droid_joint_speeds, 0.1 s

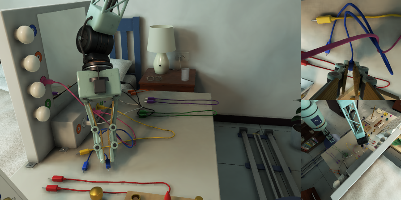R joints -10 69 85 -132 -45 36, 818 315 51, -20 49 -85, -92 -39 -1, 12. Torso joints 327. Camera 585 869 479, 17 -90 -41, -98 -17 -2

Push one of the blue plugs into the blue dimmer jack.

[0.04, -0.21, 0.41, 0.47, 0.29, -0.07, 1.00, 0.000]
